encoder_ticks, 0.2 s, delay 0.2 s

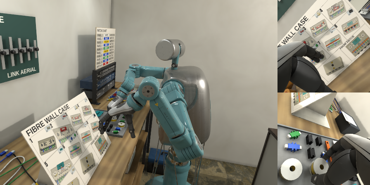R joints 102 4 -98 105 56 -60 59, 428 134 49, 0 0 -100, 61 79 0, 21, tips 15 21 124, 15 71 125, 6 44 64. L joints -25 55 92 120 90 -107 -5, 271 541 199, 0 0 -100, -100 0 0, 96, tips 15 12 123, 21 -106 124, 4 -106 125. Torso joints 211. Base. Camera 79 1179 574, 18 -94 -30, -97 -22 8
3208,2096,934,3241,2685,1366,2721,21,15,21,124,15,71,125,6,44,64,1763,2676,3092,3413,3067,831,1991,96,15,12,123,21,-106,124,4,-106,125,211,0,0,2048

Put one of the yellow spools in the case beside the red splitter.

3276,2208,973,3368,2723,1279,2818,7,17,42,119,18,50,120,6,45,63,1763,2675,3090,3414,3066,832,1991,96,15,12,123,21,-106,124,4,-106,125,212,0,0,2048
